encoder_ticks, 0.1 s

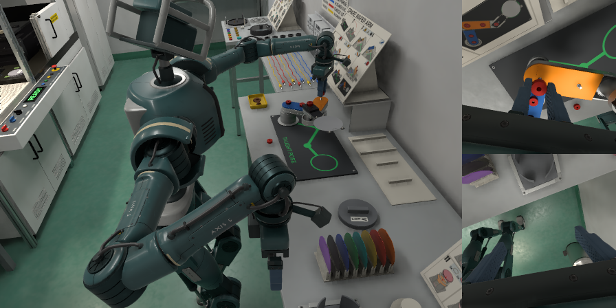R joints 100 99 -75 120 102 -111 24, 284 -444 263, 1 0 -100, -1 -100 0, 110. L joints 86 54 -78 70 -95 97 163, 539 411 175, 0 0 -100, -52 -85 0, 23. Torso joints 439. Base. Camera 260 -862 837, -7 80 -60, 100 3 -9
3183,3171,1194,3418,3204,780,2322,110,3026,2667,1160,2845,967,3154,3908,23,439,0,0,2048

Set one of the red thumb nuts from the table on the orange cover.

3183,3171,1194,3418,3204,779,2322,110,3013,2670,1158,2848,966,3140,3908,10,439,0,0,2048
